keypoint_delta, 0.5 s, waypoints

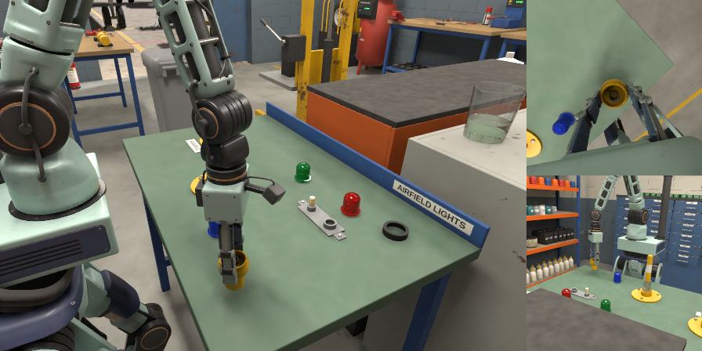R -55 450 478, 1 100 0, -11 1 -99, 56. Base. Camera 1335, 0 49 87, 100 0 0

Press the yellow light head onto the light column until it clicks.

R498396652468499490528499514 B500500500
